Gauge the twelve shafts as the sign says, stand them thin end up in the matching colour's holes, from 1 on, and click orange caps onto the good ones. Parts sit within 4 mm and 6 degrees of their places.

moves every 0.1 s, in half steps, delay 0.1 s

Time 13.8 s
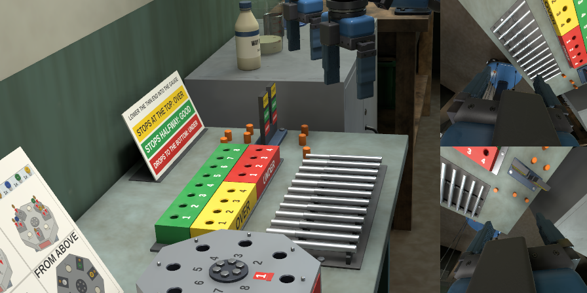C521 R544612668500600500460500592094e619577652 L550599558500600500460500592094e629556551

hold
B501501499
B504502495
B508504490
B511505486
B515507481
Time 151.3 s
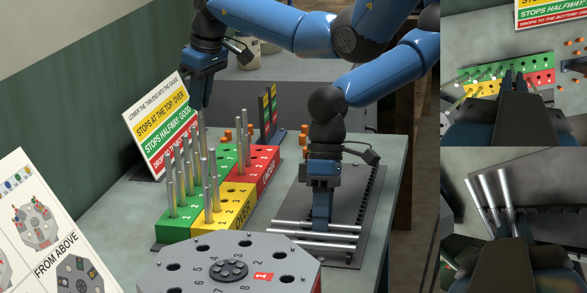C521 R536665550488592463529539587025e607587613 L482619609479596517563500577011e554572547

hold
R500498500500500500475
hold
hold
hold
hold
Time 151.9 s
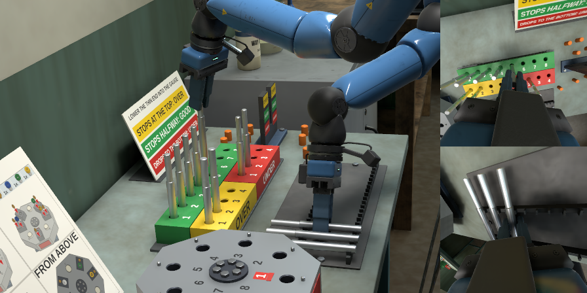C521 R536665550488592463529539587014e607587613 L482619609479596517563500577011e554572547

hold
R502498499
R502490499
R501478504
R502464518502500499500
R505456539504500499500
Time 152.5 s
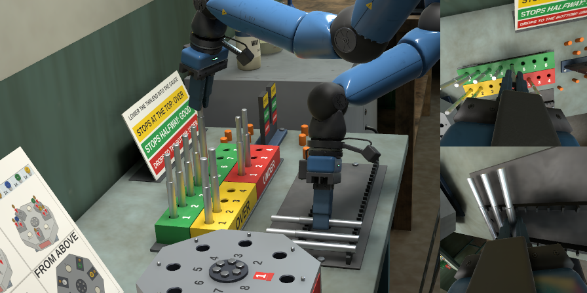C521 R536661551488592463529539587014e609587614 L482619609480596517563500577011e554572547

R507458565506500498500
R508466588508500497500
R510470600509500497500
R510472604512500498500
R510474606512500498500
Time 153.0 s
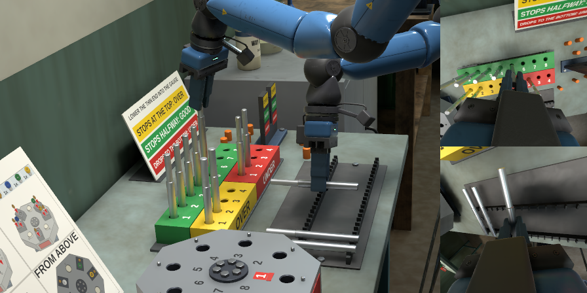C521 R538651575490595470530532590014e619588620 L482619609479596517563500577011e554572547

R512474606509500497500
R510472604509500497500
R510472604511500496500
R510472606511500496500
R510472606511500496500
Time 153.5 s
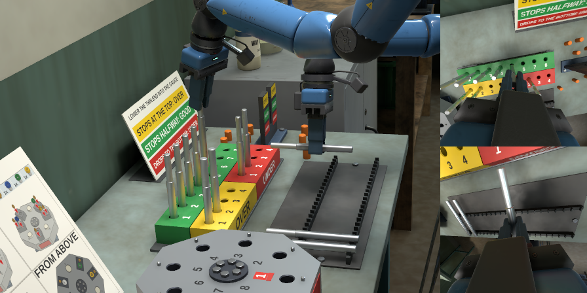C521 R541644603493597478531523592014e625587619 L482619609479596517563500577011e554572547

R510472604511500496500
R510472606511500496500
R510472606511500496500
R508472607511500496500
R508472607511500496500
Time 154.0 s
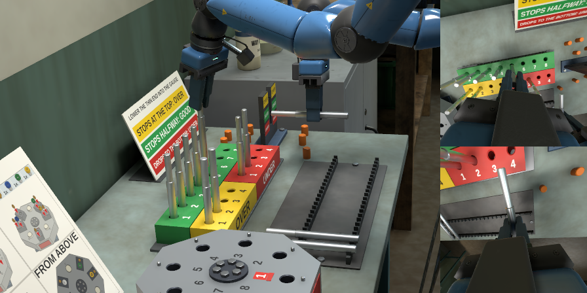C521 R544637632496599487531514594014e623587617 L482619609479596517563500577011e554572547

R508472607511500496500
R503476604509500497500
R495482603509500497500
R480490597511500496500
R470498588511500496500
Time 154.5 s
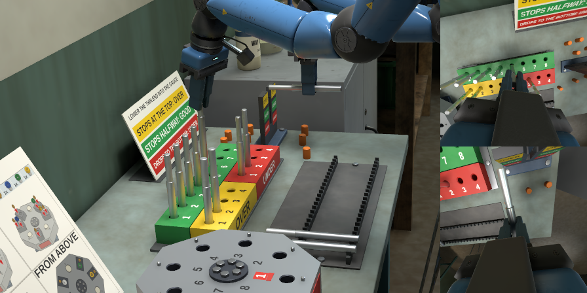C521 R543631660499600496532504595014e611587622 L482619609479596517563500577011e554572547

R472502566508500499500
R480502541504500501500
R491500518
R497498505
hold
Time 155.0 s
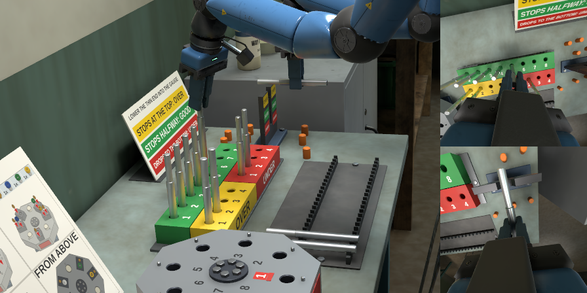C521 R539632670500600499532501595014e605587627 L482619609480596517563500577011e554572547

hold
R500498500
hold
hold
hold
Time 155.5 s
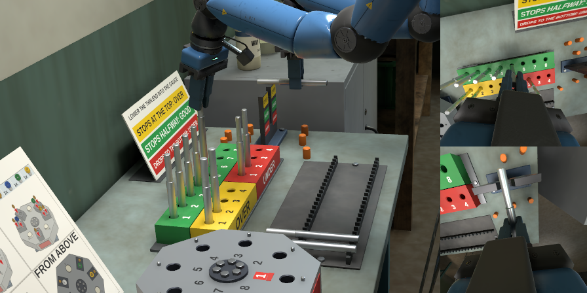C521 R539632670500600499532501595014e605587627 L482619609479596517563500577011e554572547

hold
hold
hold
R501498497
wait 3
R502504499 L502502499
R500512500 L502508499
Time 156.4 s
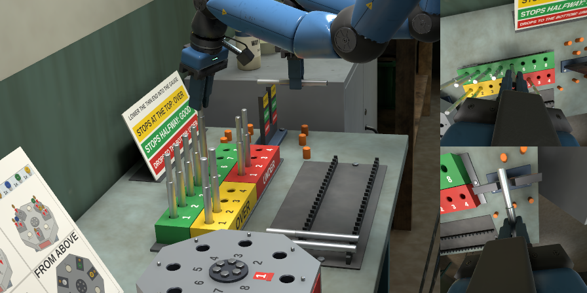C521 R539633670500600499532501595014e605587626 L482619609479596517563500577011e554572547

R500524500502500499500 L502516499500502500500
R500534500 L499522498
R499536498 L499524498
R499532498 L502524499
R500534500 L502528499
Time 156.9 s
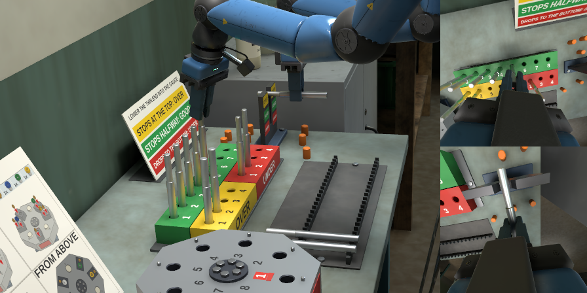C521 R538642670500600500532500595014e605587626 L482626609480596517564500577011e554572547

R502536499 L502534499
R502534499 L500532500
R502528499 L500526500
R500518500 L500516500
R500508500 L502508499
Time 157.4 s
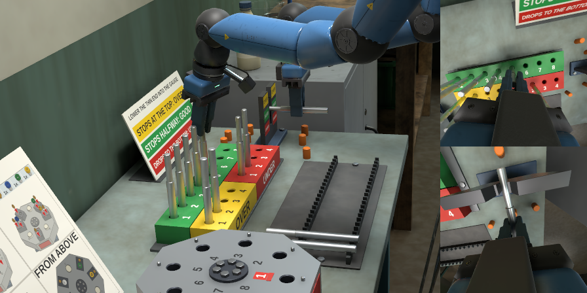C521 R539650670500600500532500595014e606587626 L482634609480596517564500577011e554572547

R501502497
hold
hold
R501488497 L500500500500500500516
R501474497
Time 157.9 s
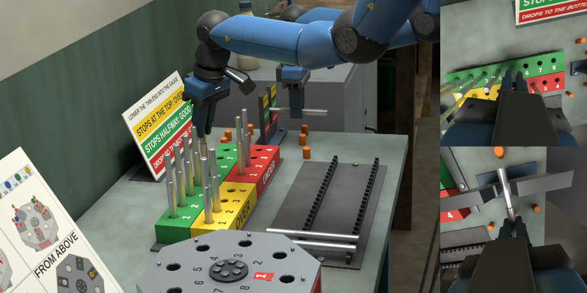C521 R539649670500600500532500595014e606587626 L482634609479596517564500577014e554572547

R500450500
R499432498500498500500
R500432487499496504500 L501488497
R501444472499492509500 L501474497
R504464456501486515500 L504454499501500497500
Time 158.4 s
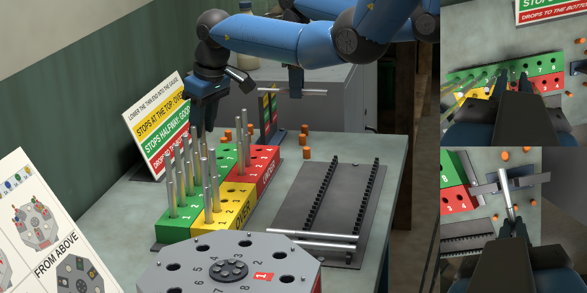C521 R539635667497600500529501596014e608587624 L482632609479596517564500577027e555572547

R505478446501482521500 L511440501504500492500
R505486439498478526500 L524446502508500485500
R504488437499476528500 L537464502509502476500
R500490437499476528500 L546478504513502470500
R496492438499476528500 L548480505514502468500
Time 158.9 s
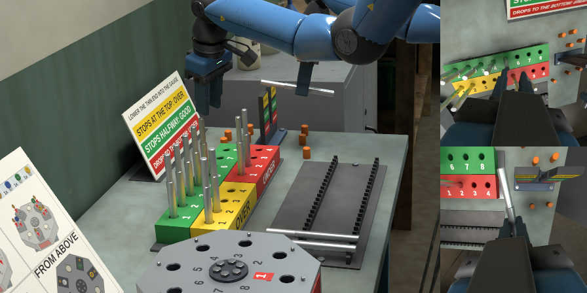C521 R539631649471596496505506600014e624587615 L491619610499597526563480575027e553572545

R490496438499476530500 L551482506514502466500
R483500438499478530500 L551482506516502465500
R480500439499476528500 L553482506516502465500
R478502440499476528500 L552480504516502465500
R478502440499476528500 L550480504516502465500
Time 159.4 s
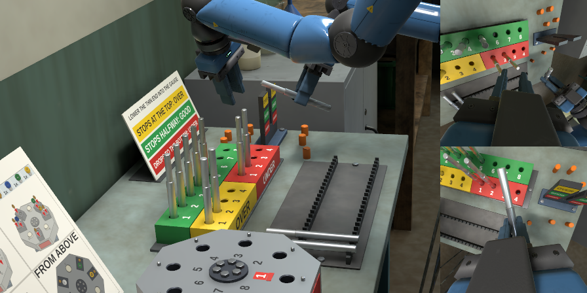C521 R535631634451586488484505599014e637585610 L503615611527589538554454570027e552573543

R478502440499476528500 L550482504514502468500
R478502442499476528500 L541484503512500473500
R480502446498478526500 L528488501508500480500
R485500461498484520500 L515492501504502488500
R492500475500490513500
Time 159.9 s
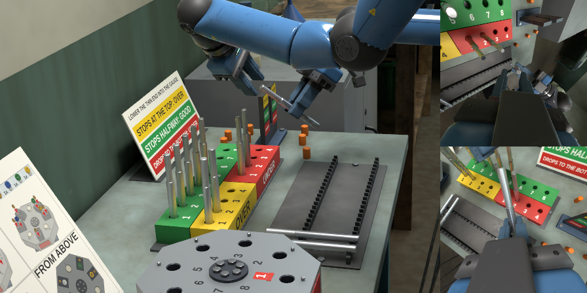C521 R529631619436573476464499593014e643583611 L513611612545577546543436564027e552573541

R496500489
R499500496 L502500499
R500498500498500501500
hold
hold
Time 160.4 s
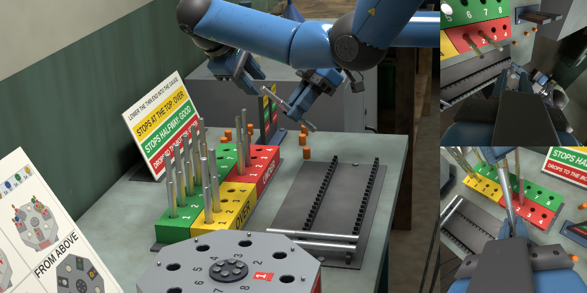C521 R529632618434571474462499592014e644583611 L513611612546576546543436564027e552573541

hold
L503504503
L508508504
L516516505
L524522509502500499500
L527526510
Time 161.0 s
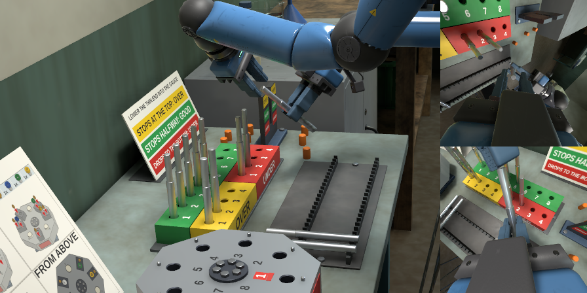C521 R529632618434571474462499592014e644583611 L515614613546576546543436564027e554575541

L526526508
L519518506499500498500
L510510505
R499500498
hold
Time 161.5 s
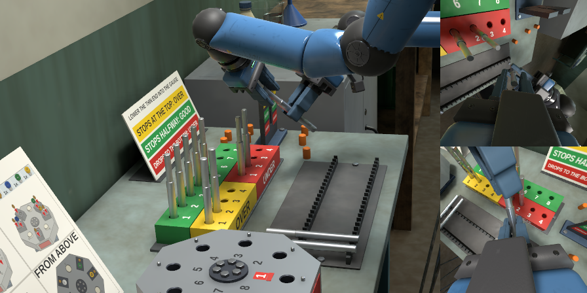C521 R529632618434571474462499592014e644583611 L520619615547576546542435564027e557576540

hold
L502500499500500500481
hold
hold
hold
hold
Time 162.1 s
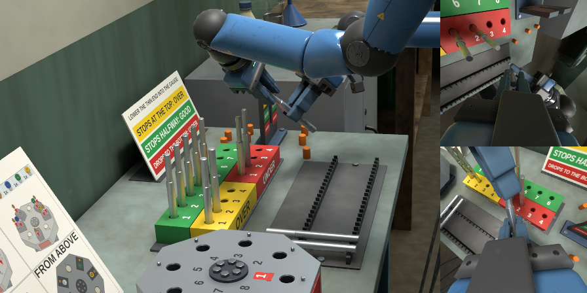C521 R529632618434571474462499592014e644583611 L520619615547576546542436564011e557576540

L500498500
R500498500500500500520 L500498500500498500496
hold
hold
L500500500502500499500
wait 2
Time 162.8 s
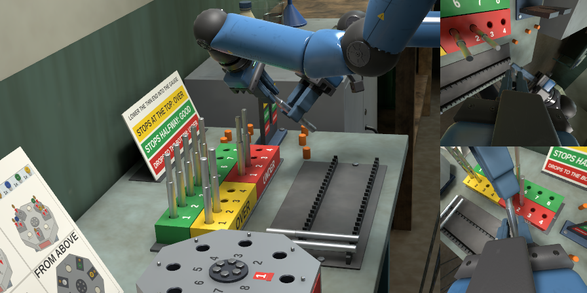C521 R529632618434571474462499592034e644583611 L520619615546576546542435564011e557576540

L499498498500500500500
L492498496499500503500
R501500497 L480498492496500508500
R503504489499502496500 L463502491494500515500
R502508476497506492500 L454504496492500522500
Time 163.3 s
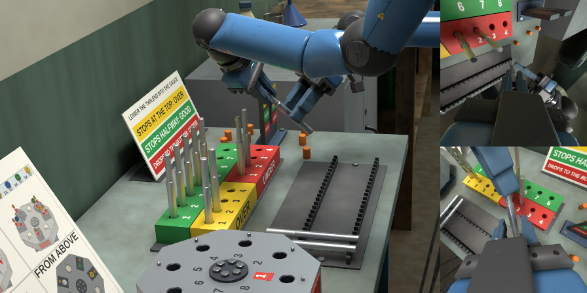C521 R529632617435571474462499593034e644583611 L517619614543579545545439565011e556575541

R503516453493510485500 L458504518489502525500
R506522430489514479500 L466504543489502525500
R507526420487516475500 L469504565490500527500
R507528413487518473500 L469500576490500527500
R508528411486518471500 L460494570490502527500
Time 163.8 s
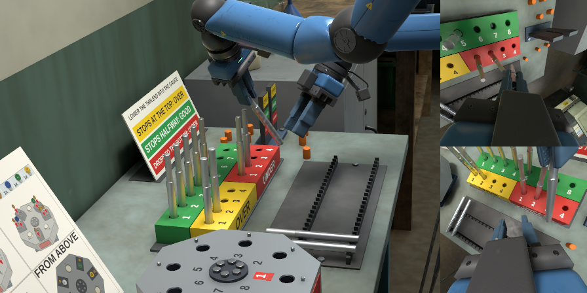C521 R530637601445580475474512596034e641584621 L506621624523591536558458570011e552569551

R508526411486518471500 L451490554490502527500
R508528411486518471500 L444488529490500527500
R507528409486518471500 L446488503490500527500
R507526409486518471500 L453492474490500527500
R507526409486518471500 L461492454490500527500
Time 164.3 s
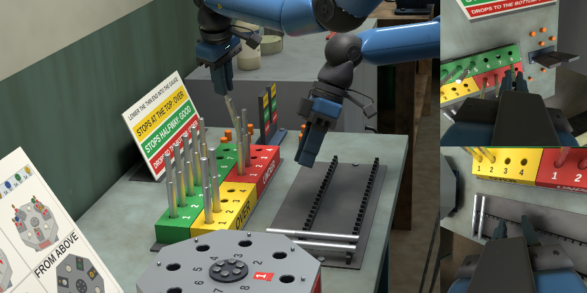C521 R532645576463589473497528596034e625587623 L493619633499597526567481572011e549562559

R509528408486518471500 L469496445491500524500
R510526410486518471500 L476498447492502520500
R507524415487518473500 L483500463494502513500
R506522422487516475500 L492500482496500508500
R504516442489512480500 L497498492
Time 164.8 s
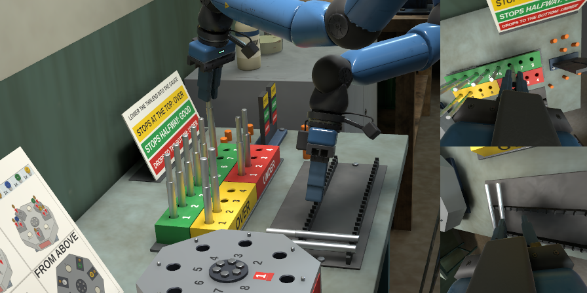C521 R534653552482593467522537590034e609587614 L486619621481596519569499572011e553568553

R503510465492506488500
R503504484496502495500
hold
hold
hold
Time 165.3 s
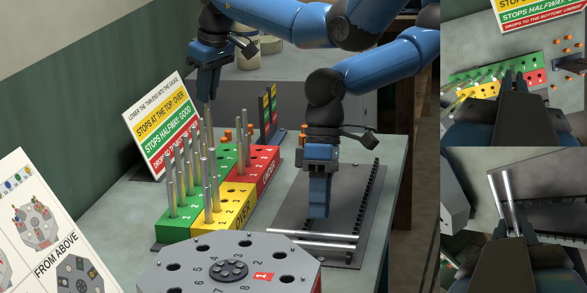C521 R534655545488592463529539588034e606587612 L486619620481596518569500572011e553568553

hold
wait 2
R501504497500500500491
R500512494
R497522491
R496530487
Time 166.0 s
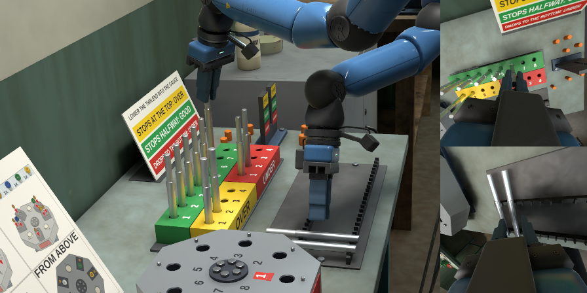C521 R534657544488592463529539588030e605587611 L486619620481596518569500572011e553568553

R497534484
R497532486
R497524491
R498514494
hold
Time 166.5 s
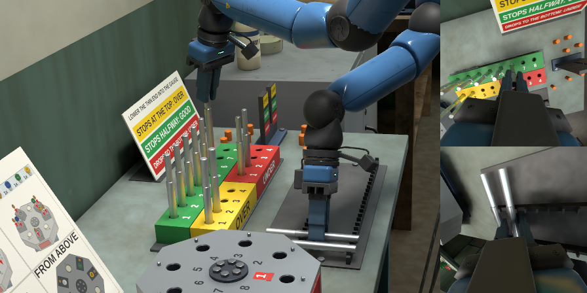C521 R533665541488592463529539588025e601586608 L485619620481596518569500572011e553568553

hold
R502500499500500500475
hold
hold
R500498500
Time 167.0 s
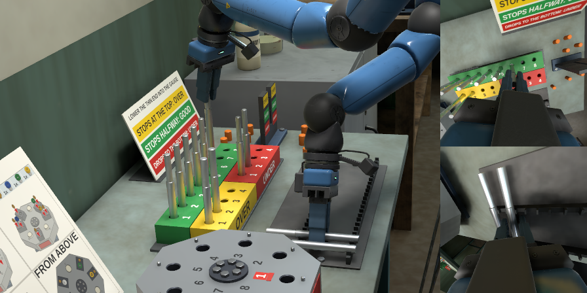C521 R533665541488592463529539588021e601586607 L485619620481596518569500572011e553568553

hold
hold
R500496500
R500488500
R501478504
R501466516
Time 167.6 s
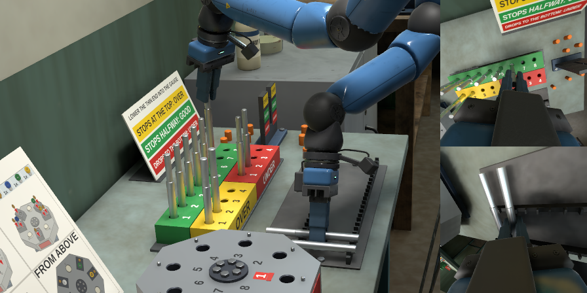C521 R533664541488592463529539588014e602586608 L485619620481596518569500572011e553568553

R504458537502502499500
R508460563506500498500
R512468585508500497500
R512474597508500497500
R513474603509500497500
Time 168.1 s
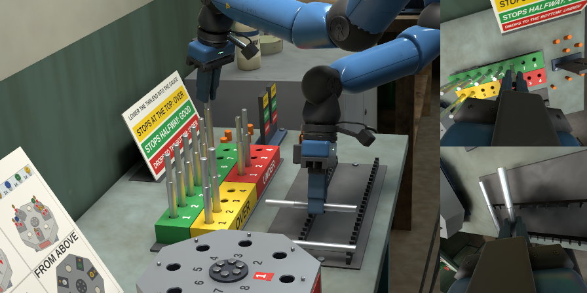C521 R535654557489594467530535589014e611587616 L485619620481596518569500572011e553568553

R513474603510500499500
R511476602510500499500
R511476602509500497500
R512476604509500497500
R512476604509500497500
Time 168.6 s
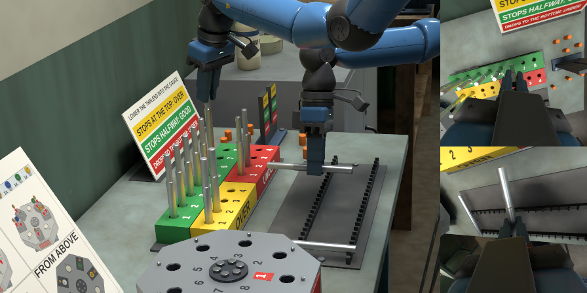C521 R538647585492596474531527591014e621587620 L485619620481596518569500572011e553568553

R512474604509500497500
R512474604511500496500
R512476604511500496500 L500498500
R512476604509500497500
R512474604510500499500
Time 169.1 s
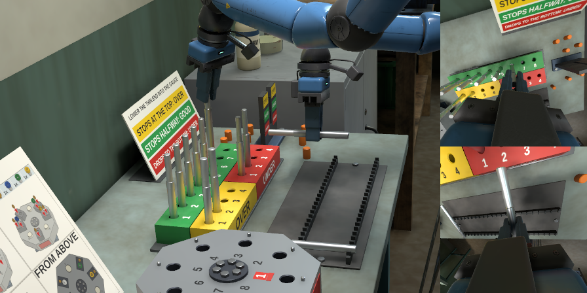C521 R541641613494598482531518593014e624587618 L485619620481596518569500572011e553568553

R512474604512500498500
R512476604511500496500
R512476604509500497500
R510474604509500497500
R503478602511500496500
